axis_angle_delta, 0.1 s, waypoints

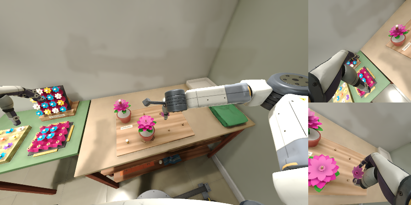R 484 -68 199, 0 0 -100, 100 -5 0, 25, tips 15 19 125, 15 74 126, 6 43 73, -10 41 65, -22 39 59. L 404 477 334, 0 0 -100, -100 0 0, 96, tips 15 12 123, 21 -106 124, 4 -106 125, -13 -107 122, -28 -104 102. Base. Head -1 45. Camera 131 -1 638, 71 -1 -71, -2 -100 0

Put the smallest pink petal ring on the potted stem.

right position: -3.2 9.8 2.9; rotation: 0.00 -0.03 -1.00 6.3; gripper: 2.3; thumb: 0.0 0.1 0.0; index: 0.0 -0.2 0.0; middle: 0.0 0.0 0.0; ring: 0.0 0.0 0.0; little: 0.0 0.0 0.0
left position: 0.0 0.0 0.0; rotation: -0.84 -0.54 0.06 0.1
base: 0.0 0.0 0.1
head: 0.1 0.0
